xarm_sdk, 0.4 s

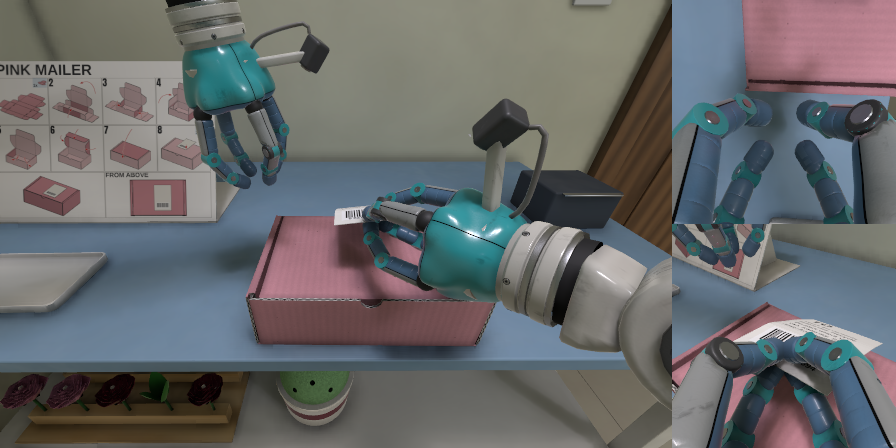R 407 -41 143, 77 62 -19, 34 -63 -70, 2, tips 0 -7 122, 7 0 122, 0 7 122, -8 0 122. L 479 91 165, 9 -14 -99, -71 -70 4, 26, tips 0 20 123, 19 0 123, 0 -19 123, -20 0 123. Base. Head 0 32. Camera 166 0 287, 85 0 -53, 0 -100 0
right.set_servo_cartesian([406.9, -41.3, 142.8, -104.9, -43.7, -40.7])
right.set_gripper_position(10)
right.move_thumb(0.0, -7.5, 122.1)
right.move_index(7.1, 0.0, 122.3)
right.move_middle(0.0, 7.5, 122.2)
right.move_ring(-7.6, 0.0, 121.9)
left.set_servo_cartesian([479.0, 90.7, 165.1, 177.7, -9.4, -44.9])
left.set_gripper_position(176)
left.move_thumb(0.0, 20.1, 122.9)
left.move_index(19.3, 0.0, 123.3)
left.move_middle(0.0, -19.4, 122.8)
left.move_ring(-19.7, 0.0, 123.1)
base.move(0.0, 0.0, 0.0)
head.move(-0.1, 31.9)

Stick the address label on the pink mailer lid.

right.set_servo_cartesian([404.1, -56.6, 121.4, -114.3, -33.4, -34.7])
right.set_gripper_position(0)
right.move_thumb(0.0, -4.2, 120.4)
right.move_index(0.2, -1.0, 118.1)
right.move_middle(1.0, 1.4, 119.0)
right.move_ring(-2.2, -1.0, 119.1)
left.set_servo_cartesian([484.3, 52.8, 157.6, 177.9, -8.5, -45.0])
left.set_gripper_position(131)
left.move_thumb(0.0, 16.5, 121.9)
left.move_index(14.8, 0.0, 121.8)
left.move_middle(0.0, -15.8, 122.2)
left.move_ring(-15.2, 0.0, 121.6)
